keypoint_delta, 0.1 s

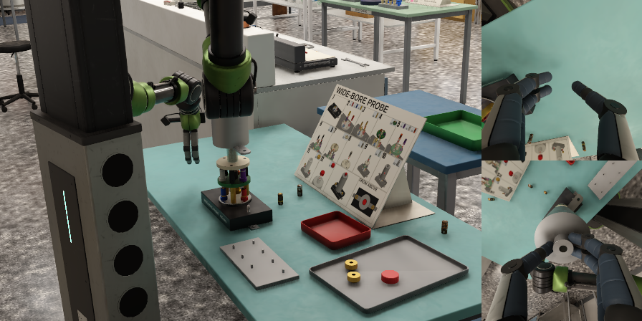R -51 348 1649, 0 100 0, -35 0 -94, 20, tips 0 -18 145, 12 18 146, -12 19 146. L -170 656 1844, 0 100 0, 3 0 100, 30, tips 0 24 145, 12 -23 146, -12 -22 146. Base. Camera 1511, -2 34 94, 100 5 0

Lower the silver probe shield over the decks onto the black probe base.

R499534499495500487506500515t500523490i500479492m500480491 L500500500500500504499500495t500499500i500500500m500500500 B500500500
